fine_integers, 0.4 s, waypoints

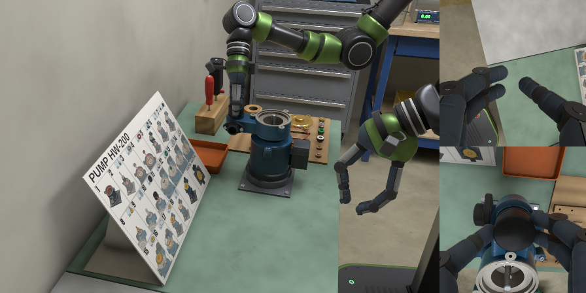R 616 -37 213, 0 -2 -100, 2 -100 2, 37, tips 0 -27 145, 12 27 146, -12 27 146. L 399 457 293, 34 25 -91, 87 -45 20, 13, tips 0 15 145, 12 -14 147, -12 -15 147. Base. Camera 590 1042 740, 5 -85 -52, -100 -7 2
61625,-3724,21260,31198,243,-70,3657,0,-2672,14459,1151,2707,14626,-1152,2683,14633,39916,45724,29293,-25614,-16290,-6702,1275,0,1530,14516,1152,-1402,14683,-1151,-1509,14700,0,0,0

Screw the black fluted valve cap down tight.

61742,-3808,21289,27712,-14617,-67,2157,0,-1381,14116,1151,1475,14350,-1152,1578,14396,39920,45700,29306,-25607,-16281,-6708,1237,0,1456,14444,1151,-1423,14693,-1151,-1552,14688,-3,6,3
